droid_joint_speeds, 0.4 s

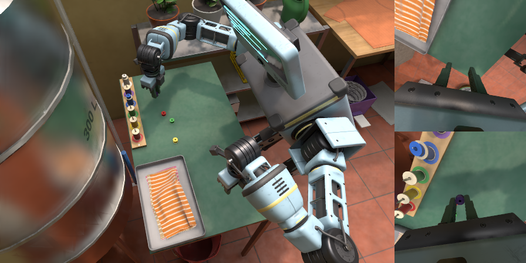R joints 125 46 -79 99 -88 102 -85, 540 -252 91, 0 0 -100, -67 -74 0, 20. L joints 140 63 -79 129 112 -105 0, 380 272 164, 0 0 -100, -93 -36 0, 40. Torso joints 293. Base. Camera 588 579 983, -15 -54 -82, -96 27 0

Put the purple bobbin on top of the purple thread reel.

[0.12, -0.09, -0.06, -0.60, -0.04, 0.04, -1.04, 0.84, 0.00, 0.00, 0.00, 0.00, 0.00, 0.00, 0.00, 0.63, 0.000, 0.000, 0.000, 0.000]
